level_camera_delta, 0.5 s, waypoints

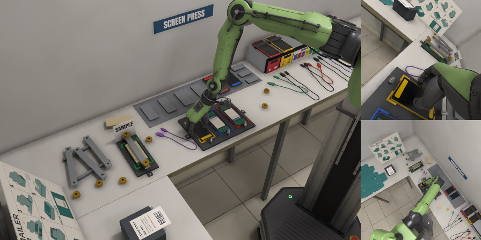R 71 1090 1060, 8 99 15, -87 14 -47, 41, tips 15 23 124, 25 85 127, 7 73 127, -10 40 66. Base. Camera 1128, 0 70 71, 100 1 0

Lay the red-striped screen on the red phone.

R473492515496499500493t500500500i499487499m499498498r500500501 B500500500
